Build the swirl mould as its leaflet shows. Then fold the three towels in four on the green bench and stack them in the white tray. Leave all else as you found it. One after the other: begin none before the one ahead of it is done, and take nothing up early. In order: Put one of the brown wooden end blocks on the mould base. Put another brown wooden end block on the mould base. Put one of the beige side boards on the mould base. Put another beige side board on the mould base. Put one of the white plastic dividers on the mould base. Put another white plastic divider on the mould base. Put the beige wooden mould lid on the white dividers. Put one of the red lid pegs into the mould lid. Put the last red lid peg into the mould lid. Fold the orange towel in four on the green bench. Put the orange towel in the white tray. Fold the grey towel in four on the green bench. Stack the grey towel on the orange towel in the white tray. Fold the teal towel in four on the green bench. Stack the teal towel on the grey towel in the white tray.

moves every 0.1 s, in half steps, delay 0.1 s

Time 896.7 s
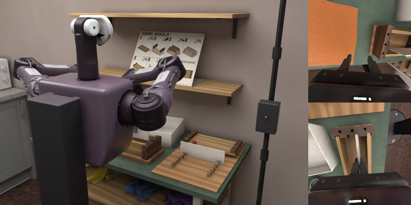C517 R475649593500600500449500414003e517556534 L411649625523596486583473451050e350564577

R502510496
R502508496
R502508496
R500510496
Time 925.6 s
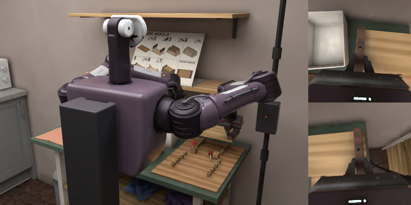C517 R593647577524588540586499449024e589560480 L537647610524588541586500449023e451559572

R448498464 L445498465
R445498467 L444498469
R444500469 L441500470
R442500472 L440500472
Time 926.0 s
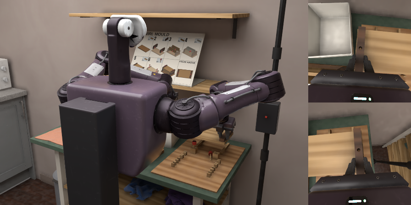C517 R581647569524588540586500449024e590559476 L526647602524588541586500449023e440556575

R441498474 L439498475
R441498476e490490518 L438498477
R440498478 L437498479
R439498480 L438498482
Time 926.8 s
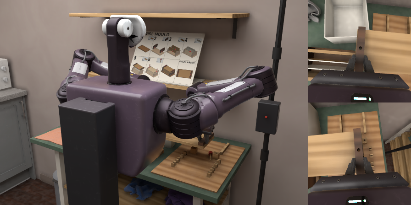C517 R555647560524589540586500449024e586557484 L499647593524588541586500449023e416554576

R438500497 L436500496
R437500499 L437500499
R438500501 L436502502
R437500503e457496549 L437500505
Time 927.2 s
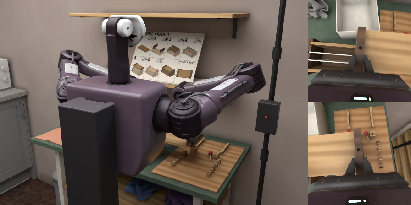C517 R541647559524589540586500449024e579556494 L485647593524588540586500449023e401555573

R438500506e447478547 L438502506e431536478
R442500507e444476543 L440502508
R446500509e453492538 L446502509
R455500509e462502531 L455500509e455526474
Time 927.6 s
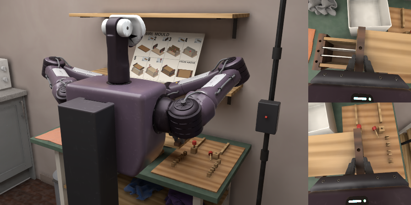C517 R527648561524589539586499449024e568552505 L471648595525588540586499449023e384562567

R469500506e469498521 L467498505e467526481
R479498504e474492515 L479498504e480518487
Re483494508 L491498500
R497498497 L496498498
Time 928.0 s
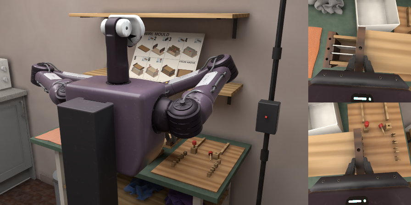C517 R519648563524589540586499449024e561551510 L463648597524588540586500449023e375567562

hold
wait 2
L499498497
R503498497
hold
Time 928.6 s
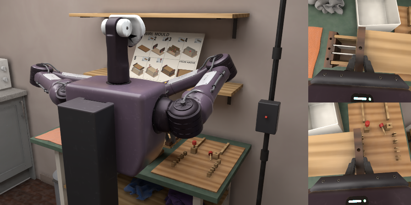C517 R518648563524589540586500449024e560551510 L463648597524588540586500449023e374568561

R504498495
hold
hold
hold
B500507500
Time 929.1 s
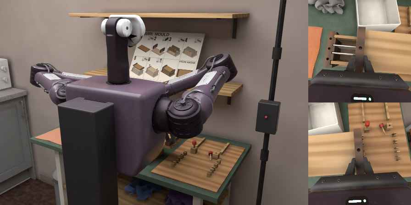C517 R519649564524589540586500449024e560551510 L463648597524588540586500449023e375568561

B500520500
B500532500
B500541500
B500545501
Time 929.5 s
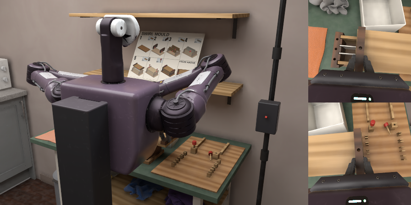C517 R511649568523589540586500449024e554551513 L455648601524588541586500449023e368568565

B500543501
B500537500
B500527500
B500513500
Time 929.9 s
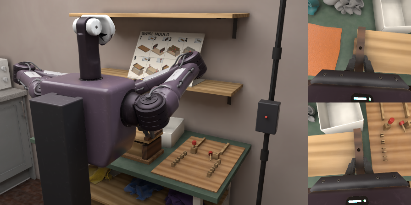C517 R492649578524589540586499449024e537551523 L437649611525588540586499449023e351568574

hold
hold
hold
hold
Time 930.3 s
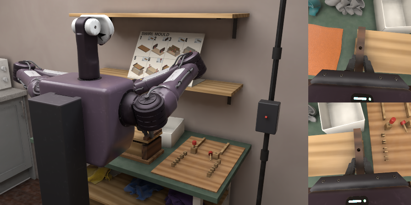C517 R493649577523589540586500449024e535551524 L437648611524588541586500449023e349567576

hold
hold
hold
hold
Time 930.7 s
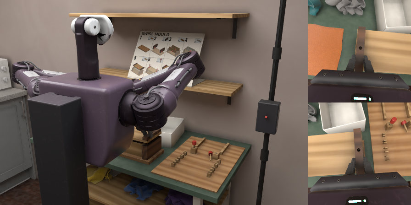C517 R492649578524589540586500449024e534551524 L436649611524588540586499449023e348568576

hold
R502498496 L502496496
R499500497 L501500498
R502504496 L503504497
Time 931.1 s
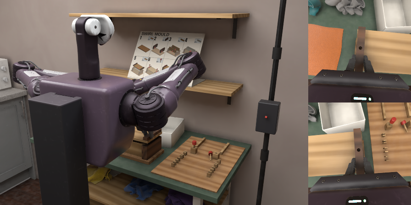C517 R492649578524589540586500449024e534551524 L436648611524588540586500449023e348568576

R502506495 L504506495
R502508495 L504506495
R502508496 L502506496
R501506498 L501506498
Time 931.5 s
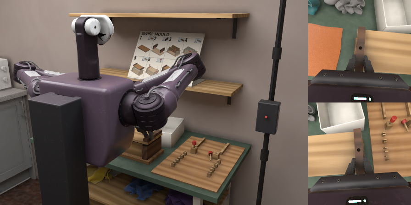C517 R493651578524589540586500449024e534552525 L437651611524588540586500449023e349568577

R499504497 L501506498
R499504497 L499504497
R499504497 L500504496
R502504496 L502504496
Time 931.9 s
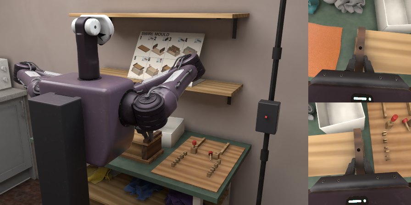C517 R492652578524589540586500449024e534553525 L437652611524588540586500449023e349568577

R502504496 L502504496
R500506496 L502506496
R500506496
R501498498500500500500 L501498498500500500500
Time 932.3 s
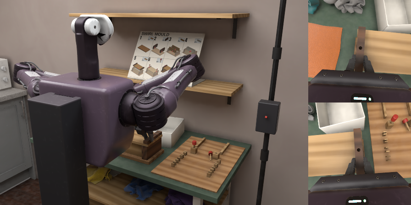C517 R493653578524588541586500449024e534554526 L437653611524588541586500449023e349569577

hold
hold
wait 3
R500500496497500501514 L500498496497500501514
hold
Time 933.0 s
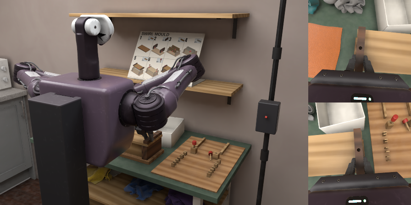C517 R493653578524588541586500449024e534554526 L437653611524588541586500449023e349569577

L500500496
hold
hold
hold
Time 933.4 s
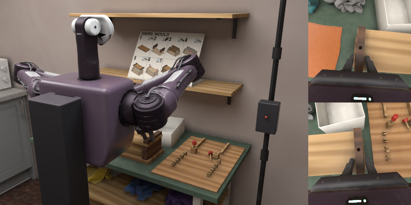C517 R492653578524588540586500449038e534554526 L437653611524588540586500449037e349569577

hold
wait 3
L503498497
hold
hold
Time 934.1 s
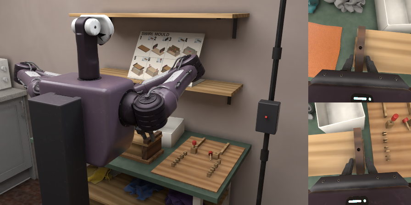C517 R492653578524589540586499449038e534554526 L437653611524588540586500449037e350569577

R501496498 L502496496
R499482497 L502488496
R502468496 L500478496
R515460496502498501500 L499468497
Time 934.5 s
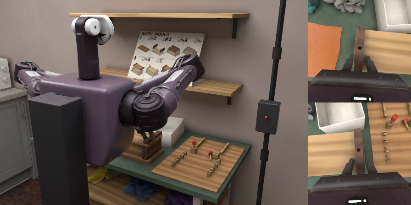C517 R492652578524589540586499449038e534553525 L437652611524588540586500449037e350568577

R529456498502496501500 L498462499497502501500
R545466498500494500500 L489466504491502500500
R557480499500494500500 L477474512488502501500
R562490503502494501500 L469484515488502501500
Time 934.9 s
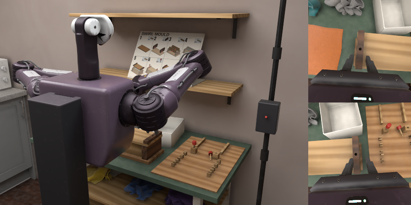C517 R498643578523588541587500451038e540549518 L436645612524590537586498448037e348567575

R563494506502494501500 L466488518488502501500
R561500505500494500500 L466490518488502501500
R562502508500494500500e531504463 L466494518487502501500
R561506509500494500500 L467498516486502503500
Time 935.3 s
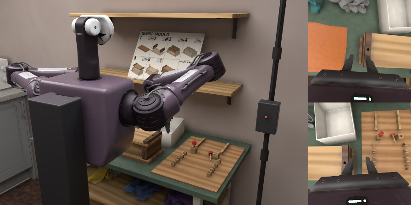C517 R512642579520588542590500456038e551549508 L429642616524593528585494447037e343569571

R561508511500494500500 L468500514484502502500
R561512511500494500500 L469500515484502502500
R560514513502494501500 L469498515484502502500
R559514515502494501500 L470498513485502500500
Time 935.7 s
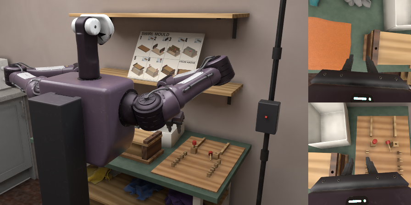C517 R524644582519588543591500459038e557552501 L422642619524596518584489447037e342569570

R557516514500494500500 L468500512485500500500
R555520515500492500500 L468500512484500502500
R554524517500492500500 L470500513484502502500
R551528518502494501500e510532498 L470500513484502502500
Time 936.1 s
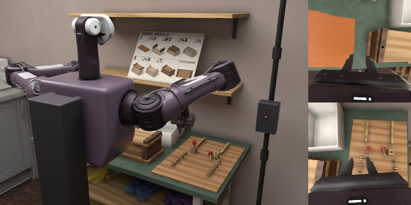C517 R538648587516589544594500465038e560555497 L414643624523597504584482448037e343569571

R542534518502496501500e509538504 L470502513486502503500e521484516
R533538514 L472502509487502501500
R521538511 L476500509488500501500
R513530506 L481500505491500500500
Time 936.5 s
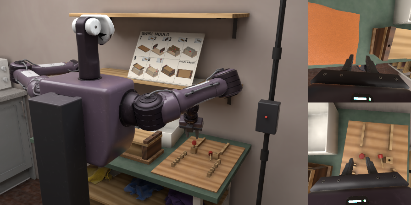C517 R547655591514589544595501468038e562562497 L408643627523597493583477449037e346567574

R507520503 L488498501494500499500
R503510499 L494498499497500501500
hold
L502498496
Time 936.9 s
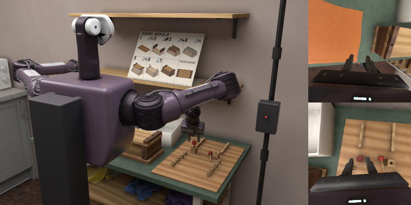C517 R550662593514588544595501468038e562565498 L404644628523596487583474451037e348566576

hold
hold
hold
R500498500
hold
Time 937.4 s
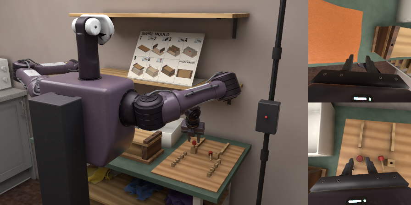C517 R550662593514588545595501468038e562565498 L405644628522597487583474450037e348566576

hold
hold
R499502497
R501506498501498498497
R503510499
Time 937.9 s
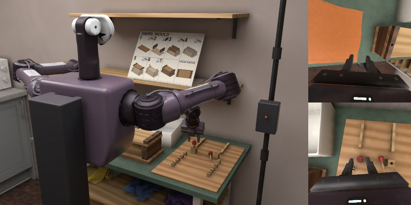C517 R550662593514588545595501468038e562565499 L405644628522597487583474450037e348566576

R504512502500500500500
R504512502
R504512500
R503508499
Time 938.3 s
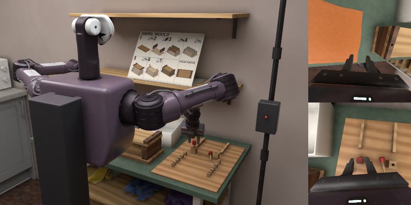C517 R550665594515588545595500469035e561567500 L405644628522597487583474450037e348566576

R501504498
hold
hold
hold
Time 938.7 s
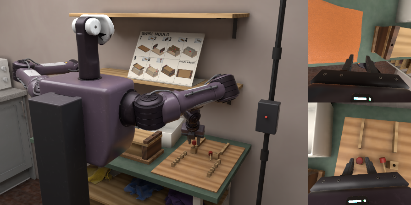C517 R550666594515588545595500469035e561567500 L405644628522597487583474450037e348566576

R502498496500500500465
hold
hold
hold
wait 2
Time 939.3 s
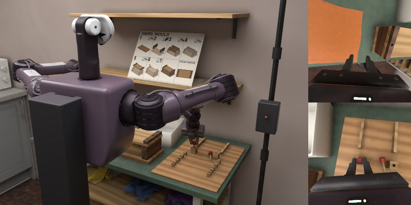C517 R551666594515588544595500469020e561567500 L405644628522597487583474450037e348566576

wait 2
R501482498
R501462498
R500444496
R498432495
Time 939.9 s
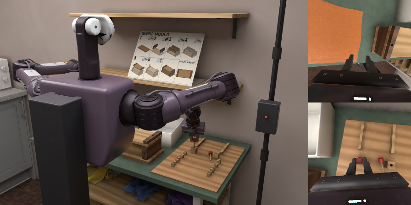C517 R551662594515588545595500469020e562565499 L405644628522597487583474450037e348566576

R492428494
R480430491e493464495
R470434489e490464498
R462440488
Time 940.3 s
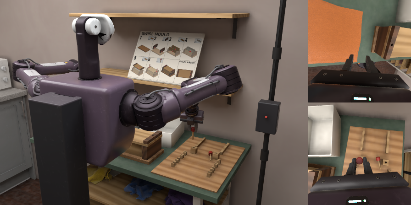C517 R547645593515588545595500469020e562558496 L405643628522597487583474450037e348566576

R453450488
R445458491500496500500
R435472500500488500500
R429484508500482500500
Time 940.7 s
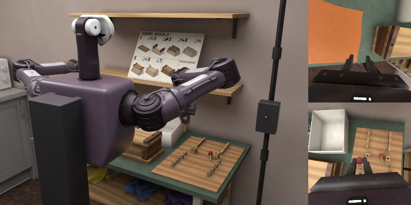C517 R538635591514588545595500470020e560552496 L405644628523597487583474450037e348566576

R429490513500480500500
R428492514500480500500e476490535
R428492519500480500500e472490538
R430492520500482500500e472494540
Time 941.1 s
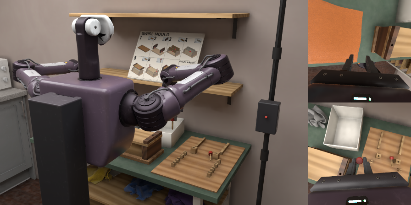C517 R520633595507588546599499486020e555550502 L405644628522597487583474450037e349566576

R430494520502484501500e469498541
R429494521502484501500
R432496520500484500500
R432496520500484500500
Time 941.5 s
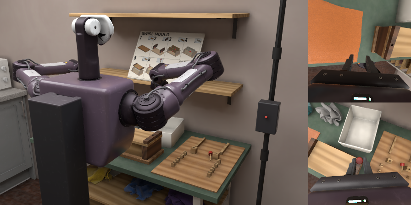C517 R504631600501588547600499499020e549549510 L405644628522597487583474450037e348566576

R429496521502484501500
R431494522502486501500
R432496520500486500500
R430498520500484500500
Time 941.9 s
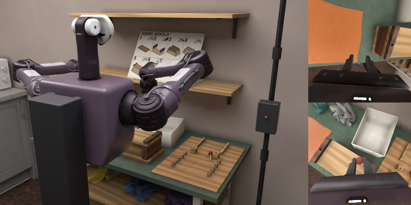C517 R488631606496588547599499510020e541549518 L405644628522597487583474450037e349566576

R428498519500482500500e452500534
R431498518502484501500e451500531
R432498516502484501500
R428498514499482502500
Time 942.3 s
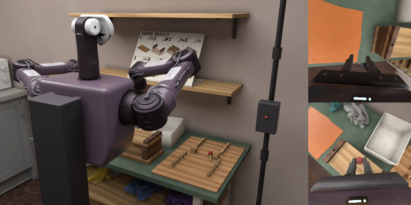C517 R472631610490588546597499523020e530549526 L404644628522597487583474450037e349566576

R429500513500482500500
R429502513502484501500
R429504513502484501500
R431506513500482500500
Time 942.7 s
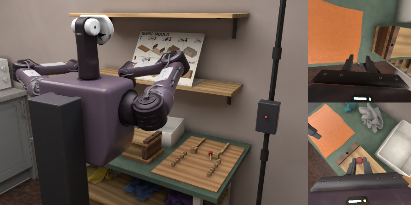C517 R458632614484588544594500534020e520551531 L405644628522597487583474450037e349566576

R438510512500486500500
R449512511502490501500
R464512506502494501500
R479512502
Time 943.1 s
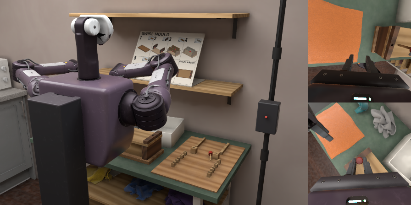C517 R443634618479588542589499545020e509554535 L404644628522597487583474450037e349566576

R492506499
R499500497
hold
hold
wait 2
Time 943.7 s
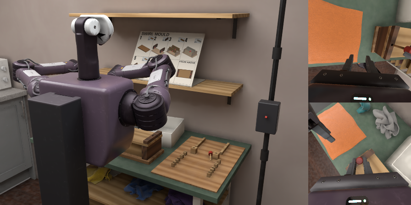C517 R441636618479588542589500545020e507555536 L405644628522597487583474450037e349566576

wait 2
R504498495
hold
R502498496
hold
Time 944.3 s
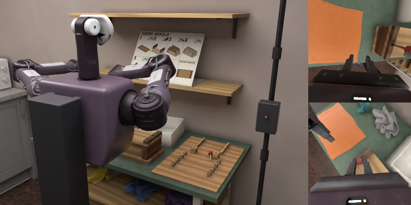C517 R441636618479588542589500545020e507555536 L405644628522597487583474450037e349566576

R499500497
R499504497
R499508497
R502510496
R502510496
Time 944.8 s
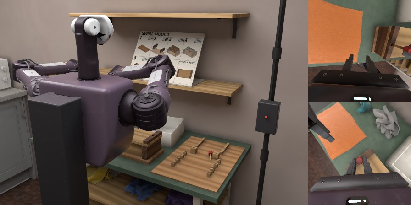C517 R440637618479588542589500545020e506556537 L404644628522597487583474450037e349566576

R502510496
R500508496
R500508496
R500508496
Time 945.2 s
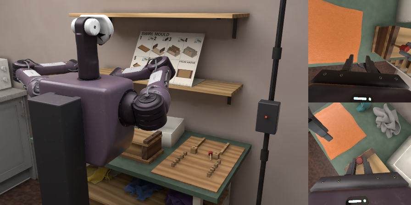C517 R441639618479588542589499545020e506557537 L405644628522597487583474450037e349566576

R502508496
R502508496
R502510496
R502510496
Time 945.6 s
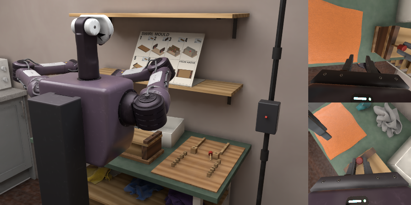C517 R440642618479588542589500545020e506558537 L405644628522597487583474450037e349566576

R502508496
R502508496
R502510496
R500508496
